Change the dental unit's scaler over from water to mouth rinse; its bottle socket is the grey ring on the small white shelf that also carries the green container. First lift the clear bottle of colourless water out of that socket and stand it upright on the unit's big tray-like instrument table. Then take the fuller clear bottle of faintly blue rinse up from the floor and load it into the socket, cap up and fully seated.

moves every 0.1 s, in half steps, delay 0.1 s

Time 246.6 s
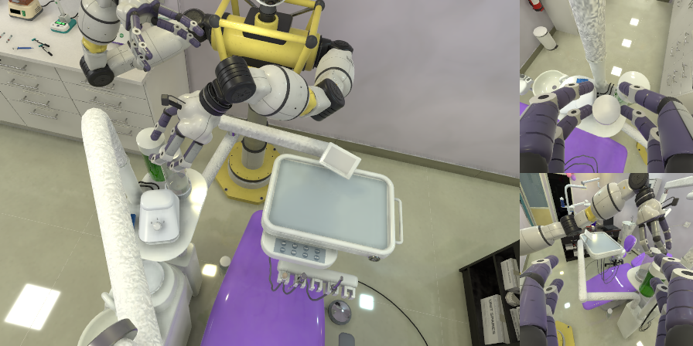C557 R439684495572532438437490423202t529383735i529616735m471616735r471384735e333766554 L445702397438578492487500599052t529538734i529461735m471457735r471544735e575703462

Lt500481494i500528490m500535488r500465488
Li500519493
Lt500496498i500506498m500532489r500467489
Lt500515507i500476510m500506500r500493500
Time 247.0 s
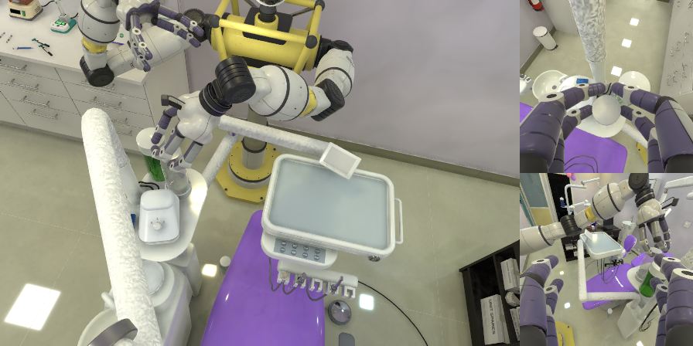C557 R439684495572532438437490423202t529383735i529616735m471616735r471384735e333766554 L445702397438578492487500599007t529520728i529488725m471459734r471542734e575703462

Lt500516507m500507500r500492500
L500498500m500509501r500490500
L500490500m500511500r500488499
L500480500m500512498r500487498
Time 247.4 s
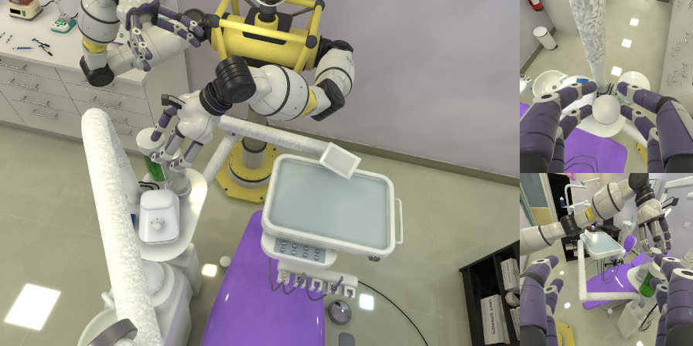C557 R439684495572532438437490423202t529383735i529616735m471616735r471384735e333766554 L445702397438578492487500599044t529535734i529466734m471457736r471543736e575703462

L500466502m500514497r500485497
L500458502m500515496r500484496
L498462502m500516496r500483496
L498472500m500518495r500482495
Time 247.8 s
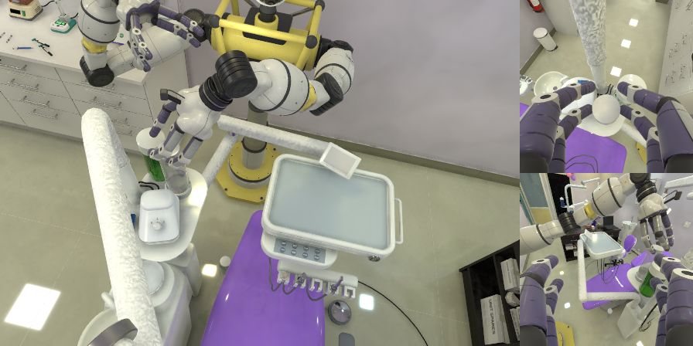C557 R439684495572532438437490423202t529383735i529616735m471616735r471384735e333766553 L445696397438578493488500599045t529535734i529464734m471457737r471543737e572698465

L500486500m500519494r500480495
Lm500520494r500479494
Lm500521494r500478494
Lm500522493r500477493
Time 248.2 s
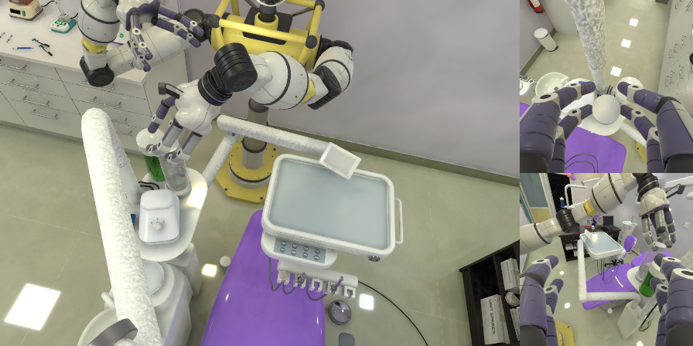C557 R439684495572532438437490423202t529383735i529616735m471616735r471384735e333766554 L445693398438578492487500599045t529535734i529464734m471458736r471543736e570694468

Lm500523493r500476493
Lm500524492r500474492
L508496501m500525492r500473491
L518492503m500526492r500472491
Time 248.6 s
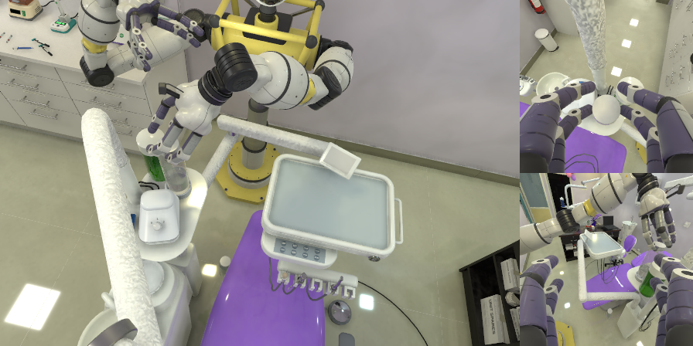C557 R439684495572532438437490423202t529383735i529616735m471616735r471384735e333766554 L445693397438578492487500599045t529535734i529464734m471458736r471542736e571694467

L534486506m500528492r500471491
L553480506m500529491r500471490
L569478505502500500500m500530491r500470490
L576478503502498500500m500531490r500469489
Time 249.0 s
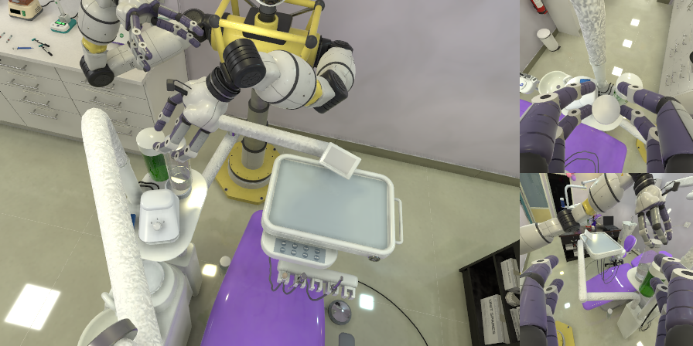C557 R439684495572532438437490423202t529383735i529616735m471616735r471384735e333766554 L452690398438578491487501599045t529535734i529464734m471458736r471542736e578696464

L578484499502498500500m500533490r500468489
L582486496504496500500m500534489r500467488
L586490490504494500500m500535489r500466488
L589494486504492500500m500536488r500465488
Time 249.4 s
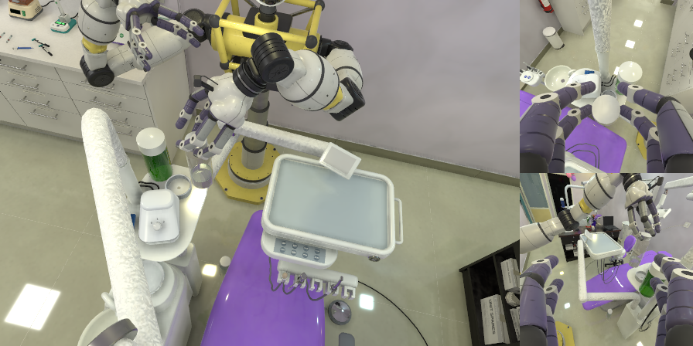C557 R439684495572531438437490423202t529383735i529616735m471616735r471384735e333766554 L468686398438577488483501598045t529535734i529464734m471458736r471541735e594699459

L591498484504490498500m500537488r500464488e563516490
L589498484504490498500m500538487r500463487e558514492
L591498484504490498500m500539487r500462487
L591496484502488498500m500540486r500461486
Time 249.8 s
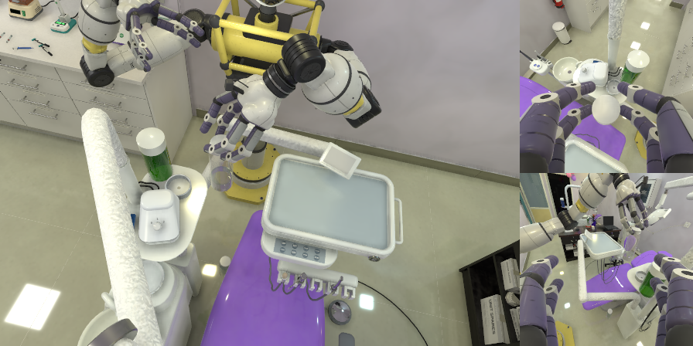C557 R439684495572532438437490423202t529383735i529616735m471616735r471384735e333766553 L487686395439577483475501597045t529535734i529464734m471458735r471541735e610703456

L593496484502488498500m500541486r500460486
L591496484502490498500m500543485r500459485
L589496484504490498500m500544485
L589498484504488498500m500545484r500458484
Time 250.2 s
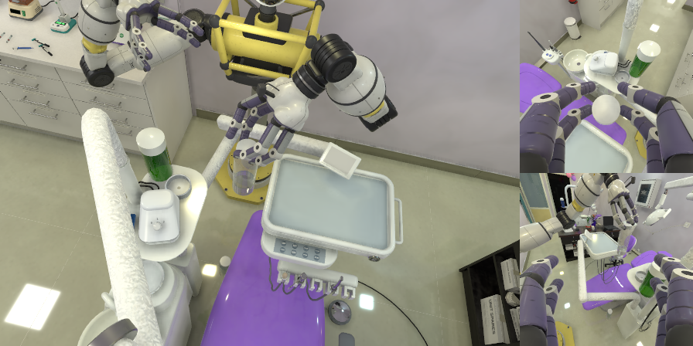C557 R439684495572532438437490423202t529383735i529616735m471616735r471384735e333766554 L507685392440577477466501594045t529535734i529464734m471458735r471541735e625706456

L591496484502488498500r500457484
L591496484502488498500m500546483r500456483
L589496484502488498500m500547482r500455483
L589498484502488498500m500548482r500454483e549508509
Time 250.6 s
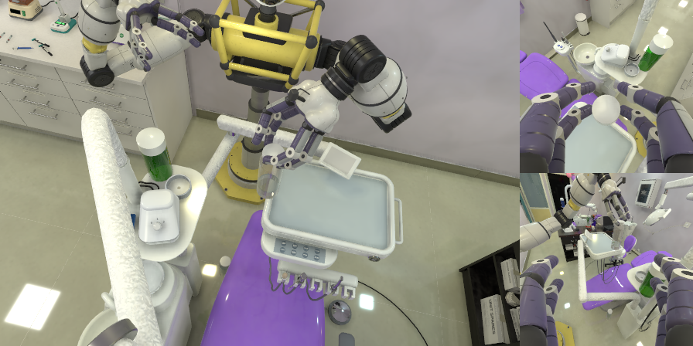C557 R439684495572532438437490423202t529383735i529616735m471616735r471384735e333766554 L527685388443577472457500590045t529535734i529464734m471458735r471541735e639707457

L589498484502488498500m500549481r500453482
L585498484502490498500m500550481r500452482
L579502487502490498500m500551480r500451481
L571508487500490498500m500552480
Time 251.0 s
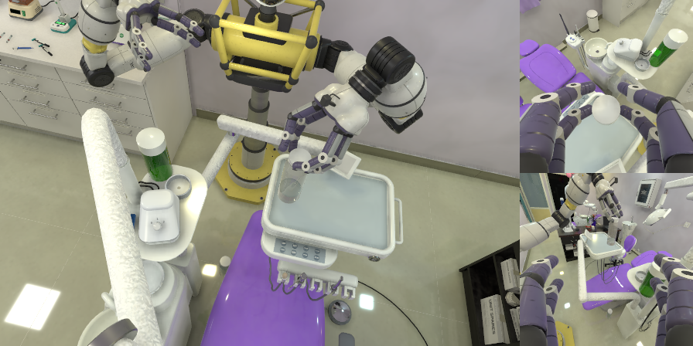C557 R439684495572532438437490423202t529383735i529616735m471616735r471384735e333766553 L546684384445577468449500586045t529535734i529464734m471458735r471541735e651710459

L553518490500492498500r500450480
L534528494m500552479r500449479
L516534497502498498500
L504534500r500448479
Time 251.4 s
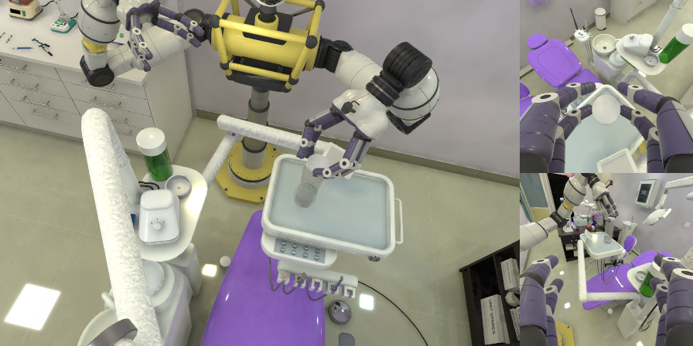C557 R439684495572532438437490423202t529383735i529616735m471616735r471384735e333766554 L559689382448577464444501583045t529535734i529464734m471458735r471541735e661715462

L500532502
L500526500
L502520500
L500516500
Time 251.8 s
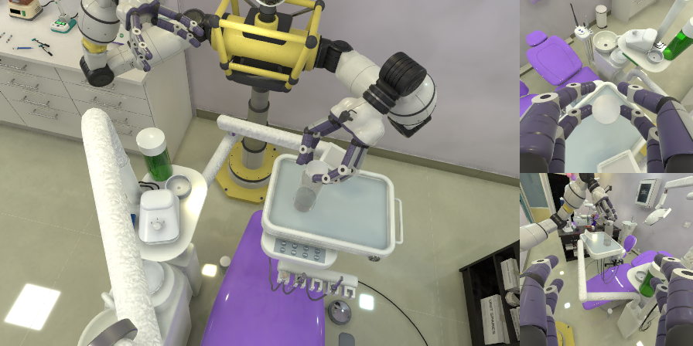C557 R439684495572532438437490423202t529383735i529616735m471616735r471384735e333766553 L559695382448578464444501583045t529535734i529464734m471458735r471541735e663718462

L500508500
hold
hold
L498502500
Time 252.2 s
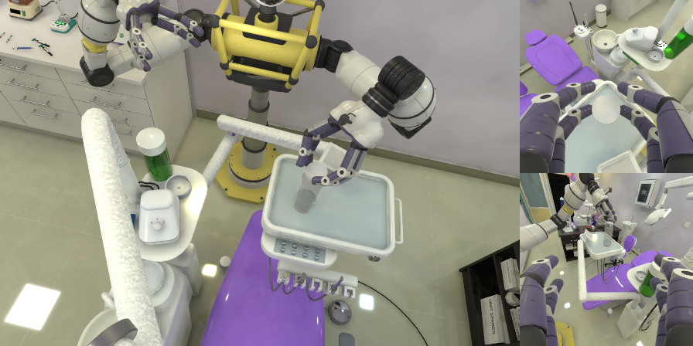C557 R439684495572532438437490423202t529383735i529616735m471616735r471384735e333766553 L559698382448578464444500583045t529535734i529464734m471458735r471541735e664720462

hold
R498500498t500508500i500492500m500492500r500508500 Lt500510500i500490500m500543482r500457482
R493500492498498496500t500512500i500488500m500488500r500512500 Lt500522500i500478500m500531486r500470486
R485500483495496492500t500511500i500489500m500489500r500511500 Lm500527487r500474487
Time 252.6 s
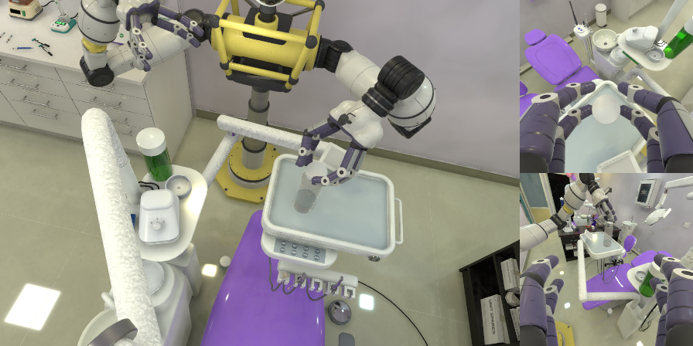C557 R439684495572532438437490423202t529386735i529614735m471614735r471386735e333766554 L559698382448578465444501583051t529538734i529462735m471458735r471541735e664720462

R472500470491494489500t500507499i500490499m500490499r500511499 Lm500523489r500476489
R461500459487490485500t500505500i500489500m500489500r500511500 Lt500503500m500520492r500479491
R453500451485488479500t500506500i500489500m500489500r500511500e543598487 Lm500517494r500481493
R446500444482488475500t500507500i500488500m500488500r500512500e553602482 Lm500515496r500484495
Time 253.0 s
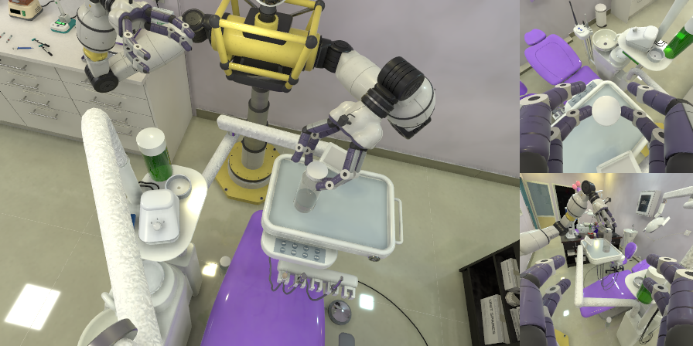C557 R433683488578520441442489420170t529400735i529596735m471596735r471405735e339783552 L559698382448578465444500583089t529557734i529443734m471458731r471542731e664720462

R444502438482488475500t500508500i500489500m500489500r500511500e559594480 Lm500512497r500487497
R446500440482488477500t500508500i500489500m500489500r500511500e562582474 Lm500509498r500490498
R448500439482490475500t500509500i500488500m500488500r500512500 Lm500507499r500493499
R448502439482490475500t500509500i500488500m500488500r500512500 Lm500504500r500496500
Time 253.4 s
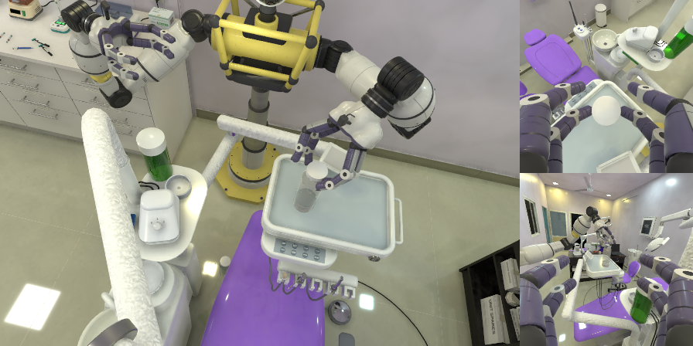C557 R422682478585500447448488416148t529409735i529583735m471583735r471417735e349797548 L559698382448578465444500583089t529558734i529443734m471457731r471543731e664720462

R446504438482490475500t500509500i500488500m500488500r500512500 Lm500501500r500498500
R447512435482490475500t500509500i500495500m500495500r500505500 Lm500499501r500501501
R453524435484492475500t500510500i500495500m500495500r500505500 Lm500496501r500503501
R460542437486494477500t500510500i500496500m500496500r500504500 L502496502m500494502r500506502
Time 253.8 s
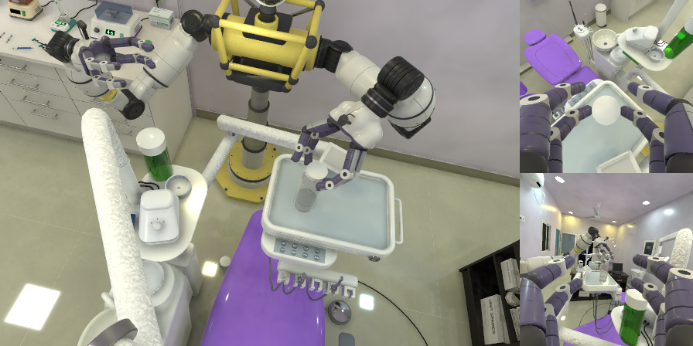C557 R410683465588478457454485413122t529421735i529569735m471569735r471431735e363809541 L559698382448578465444500583089t529558734i529443734m471456732r471544732e664720462

R466564440487498479500t500510500e577560487 L504488502m500491502r500509502
R476582445489500483500t500502500i500492500m500492500r500508500e576564497 L508476505m500490501r500510501
R489598453493502486500t500501500i500499500m500499500r500501500e569566513 L513458511500500502500r500508500
R497602462497504490500t500502500e558562524 L517444521498502502500r500505500
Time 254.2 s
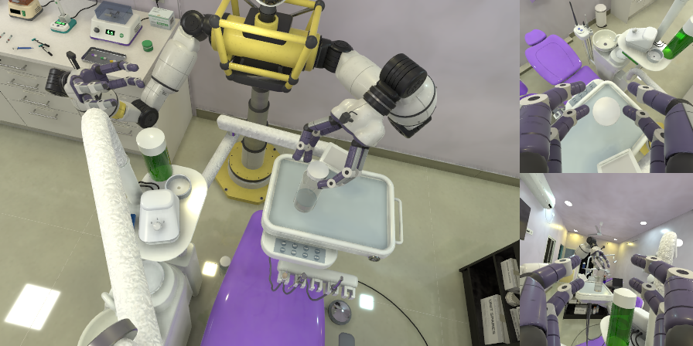C557 R402695452585461464455482413106t529433735i529564735m471564735r471436735e379820538 L560695382448578465444500583089t529558734i529443734m471447734r471553734e663718462

R504604472500506494500e550560533 L523434539496506506500m500498500
R508604477502506498500e543558537 L524432555495508512500
R515606481504508500500e539556543 L523430567491510517500
R517604483504508502500e537552546 L519432569487510519500
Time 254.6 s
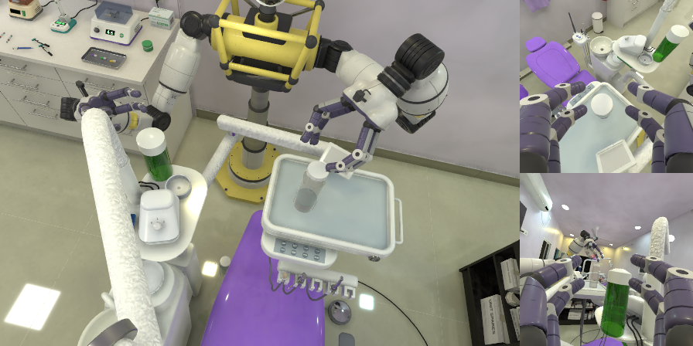C557 R402717445581455462450483415105t529434735i529565735m471565735r471436735e391834544 L564681390443574465447499585089t529558734i529443734m471443734r471558734e666714464

R517608487504508502500e537548548 L512436563485506519500
R519606489506508504500e535546548 L507448546487502517500
R521606491506508504500 L504466528491500513500
R522604493506508506500 L503482514497500508500
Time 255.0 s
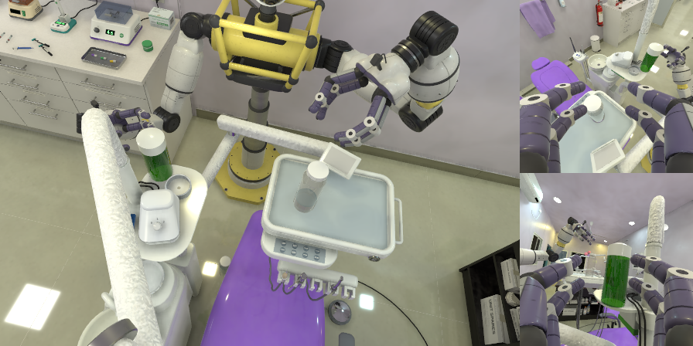C557 R406741442578456455444485418105t529435735i529565735m471565735r471435735e401846555 L566667403433562459449503586089t529558734i529443734m471443734r471558734e675716468

R524604494506508506500 L500492506
R526604494508508505500
R526608496508510505500
R526604498508510505500e540530553
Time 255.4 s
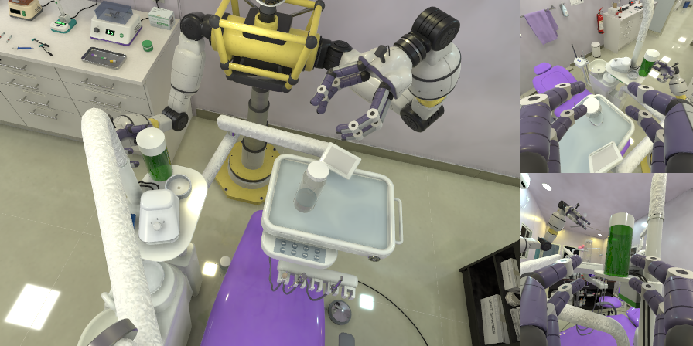C557 R411764440575460448439487422105t529435735i529565735m471565735r471435735e410855566 L567664405431559457449503586089t529558734i529443734m471443734r471558734e677717469

R528604500508510505500e542528553
R528604498511510507500e540526553
R528602498511508507500
R528602498509508507500 L500500500
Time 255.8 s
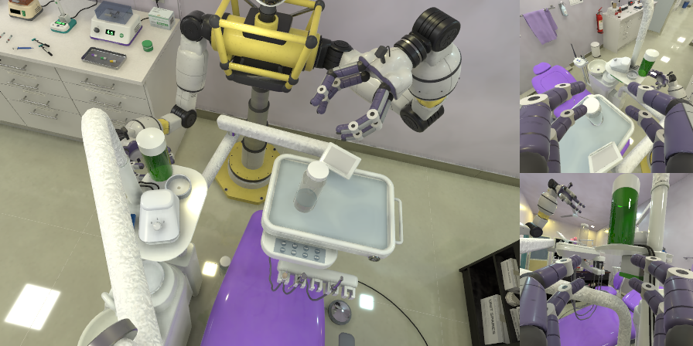C557 R417787439572466439433489427105t529435735i529565735m471565735r471435735e420862579 L567664405431559458449502586089t529558734i529443734m471443734r471558734e677717469

R530606498511510507500
R530602498510510505500
R532604498511508507500
R532604496511508507500e541510539
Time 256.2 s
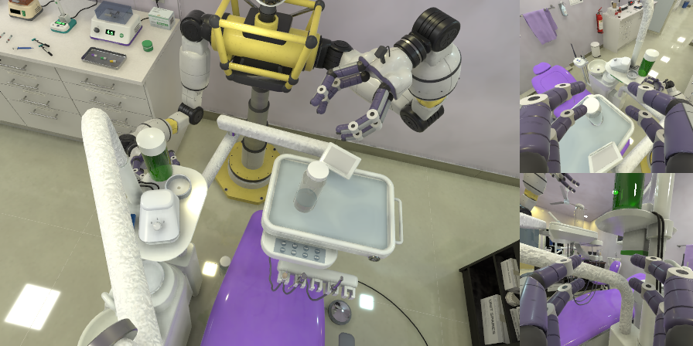C557 R423810439568473432428490431105t529435735i529565735m471565735r471435735e429866590 L567664405431559458449502586089t529558734i529443734m471443734r471558734e677717469

R528600496511510507500e542508535
R532600496513510507500
R532604496513508507500
R532602494513508507500
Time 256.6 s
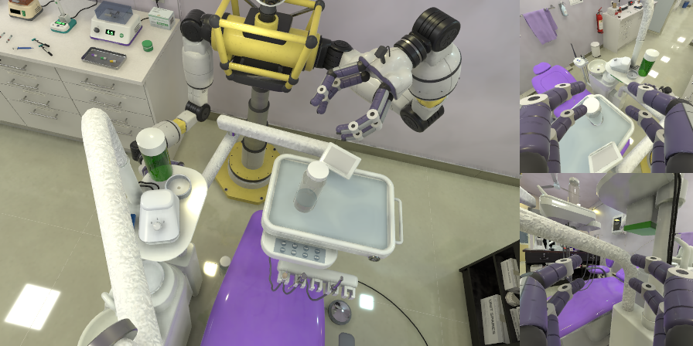C557 R430833438565481426424491436105t529435735i529565735m471565735r471435735e438868598 L567664405431559458449502586089t529558734i529443734m471443734r471558734e677717469

R534602494513508509500
R534598494515510509500e538502525
R536602494515508509500
R536600492515508507500
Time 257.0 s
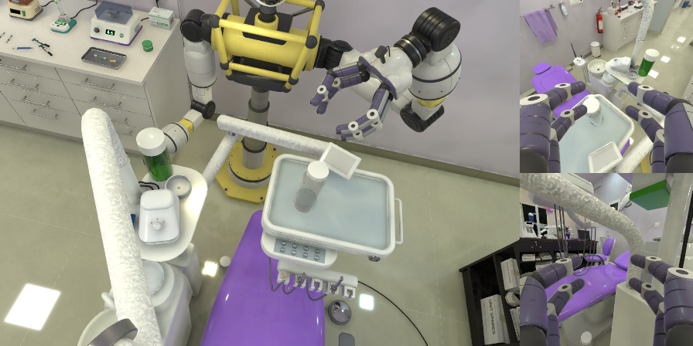C557 R437855436561490421420492440105t529435735i529565735m471565735r471435735e446868604 L567664405431559458449502586089t529558734i529443734m471443734r471558734e677717469

R535602490517508509500
R538598491517508509500
R537598489517508509500
R539596487519506511500e528498504
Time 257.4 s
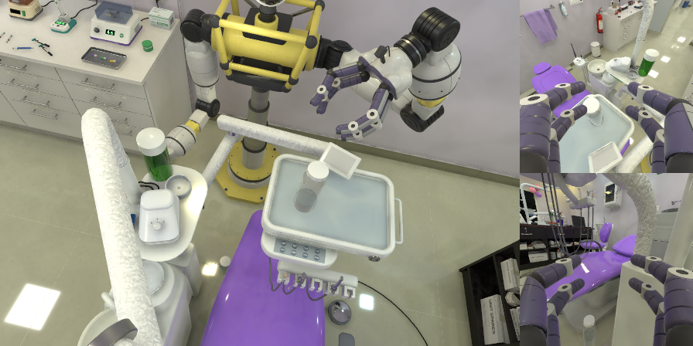C557 R445878434557501418418493444105t529435735i529565735m471565735r471435735e452868607 L567664405431559458449502586089t529558734i529443734m471443734r471558734e677717469

R541596485521506511500e526498498
R543596483521504511500e524498494
R543594483521504511500e519496491
R545594479523504512500e517496485
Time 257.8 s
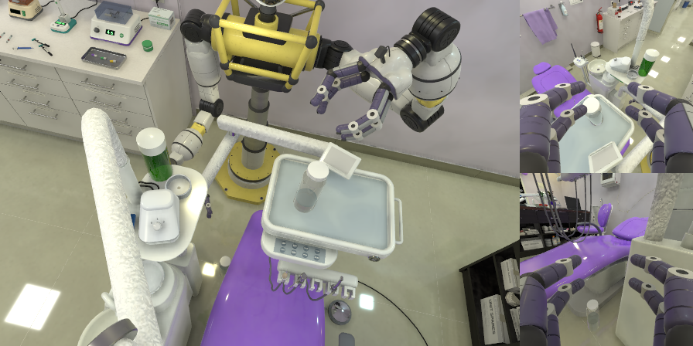C557 R453899430553514417416494446105t529435735i529565735m471565735r471435735e457868606 L567664405431559458449502586089t529558734i529443734m471443734r471558734e677717469

R549590477525502512500e517496479
R551590477527502512500e516494471
R549588477527502512500e504494472
R548588475527502514500e484498471
